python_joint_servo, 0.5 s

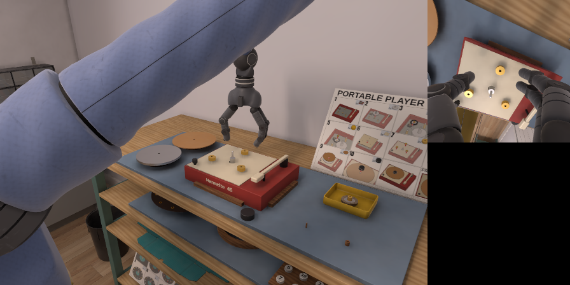R joints 123 25 -122 97 -69 28 -128, 800 -121 130, -1 1 -100, 30 -95 -1, 89, tips 0 -62 177, 15 51 178, -15 49 178. Torso joints 569. Base. Camera 29 -657 506, 69 61 -39, 65 -76 -3
arm.servo_j([2.153, 0.429, -2.130, 1.699, -1.210, 0.485, -2.242])
arm.gripper.move(0.089)
arm.move_thumb(0.000, -0.062, 0.177)
arm.move_index(0.015, 0.051, 0.178)
arm.move_middle(-0.015, 0.049, 0.178)
torso.move(0.569)
base.move(0.000, 0.000, 0.000)

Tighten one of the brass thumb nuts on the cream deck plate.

arm.servo_j([2.146, 0.426, -2.151, 1.708, -1.181, 0.472, -2.394])
arm.gripper.move(0.050)
arm.move_thumb(0.000, -0.041, 0.177)
arm.move_index(0.015, 0.028, 0.178)
arm.move_middle(-0.015, 0.027, 0.178)
